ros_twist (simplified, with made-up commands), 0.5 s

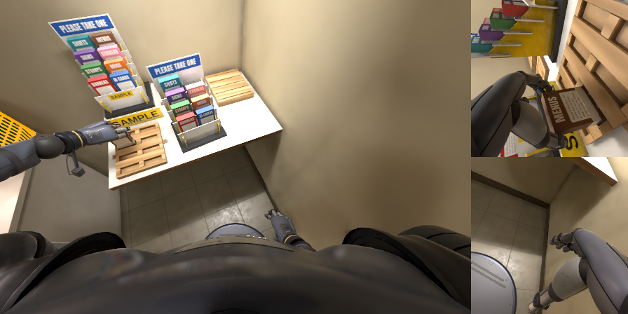R 174 -142 751, -6 11 -99, 100 8 -5, 96, tips 15 -12 123, 21 106 124, 4 106 125, -13 107 122, -28 104 102. L 540 503 904, 66 26 -70, -37 93 0, 81, tips 15 1 124, 24 -94 125, 7 -95 125, -10 -40 66, -21 -39 60. Base. Camera 117 -1 1437, 50 -1 -87, -2 -100 0

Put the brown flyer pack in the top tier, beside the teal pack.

right_twist: {linear: {x: 0.000, y: 0.000, z: 0.000}, angular: {x: 0.00, y: 0.00, z: 0.00}}
right_gripper: {position: 0.096}
right_thumb: {thumb_x: 0.000, thumb_y: 0.000, thumb_z: 0.000}
right_index: {index_x: 0.000, index_y: 0.000, index_z: 0.000}
right_middle: {middle_x: 0.000, middle_y: 0.000, middle_z: 0.000}
right_ring: {ring_x: 0.000, ring_y: 0.000, ring_z: 0.000}
right_little: {little_x: 0.000, little_y: 0.000, little_z: 0.000}
left_twist: {linear: {x: 0.002, y: 0.003, z: -0.001}, angular: {x: 0.00, y: 0.00, z: 0.00}}
left_gripper: {position: 0.057}
left_thumb: {thumb_x: 0.000, thumb_y: -0.017, thumb_z: 0.000}
left_index: {index_x: 0.000, index_y: 0.013, index_z: 0.000}
left_middle: {middle_x: 0.000, middle_y: 0.012, middle_z: 0.000}
left_ring: {ring_x: 0.000, ring_y: 0.000, ring_z: 0.000}
left_little: {little_x: 0.000, little_y: 0.000, little_z: 0.000}
cmd_vel: {linear: {x: 0.000, y: 0.000}, angular: {z: 0.000}}
